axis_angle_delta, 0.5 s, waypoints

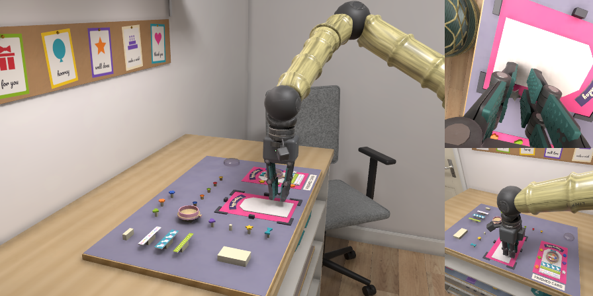R 601 5 53, 0 1 -100, 100 -1 0, 17. Camera 396 978 498, 33 -89 -31, -94 -35 -1

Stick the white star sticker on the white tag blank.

position: 0.0 -0.3 -1.4; rotation: -1.00 0.09 0.00 0.6; gripper: 1.5
